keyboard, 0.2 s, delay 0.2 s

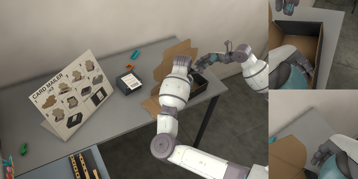R 402 976 1057, -81 54 -22, 4 43 90, 59, tips 21 18 154, 30 98 155, 6 98 155. L 307 1044 865, 1 85 -52, -33 -49 -81, 57, tips 22 -17 153, 30 -95 154, 6 -92 152. Base. Camera 1081, 0 75 66, 100 0 0

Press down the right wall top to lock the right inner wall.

R> a1 f3 w2 k2 q2 j3 z8 thumb 0 -1 0 index 0 2 0 middle 0 2 0 L> z2
